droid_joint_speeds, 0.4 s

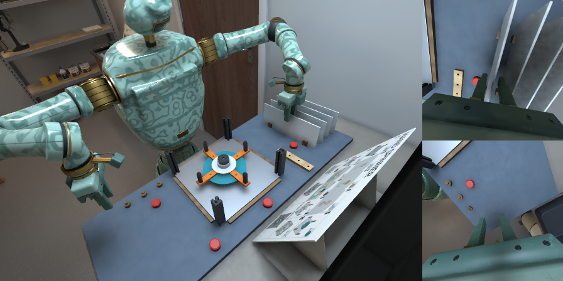R joints 129 76 -108 117 -119 117 -68, 422 -373 999, 0 0 -100, 94 -35 0, 30. L joints 118 63 -114 108 -113 95 14, 479 335 915, 0 0 -100, 1 100 0, 24. Torso joints 258. Base. Camera 893 -313 1452, -65 40 -65, 62 78 -13

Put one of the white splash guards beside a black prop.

[0.00, 0.00, 0.00, 0.00, 0.00, 0.00, 0.00, 0.73, 0.00, 0.00, 0.00, 0.00, 0.00, 0.00, -0.01, 1.00, 0.000, 0.000, 0.000, 0.000]
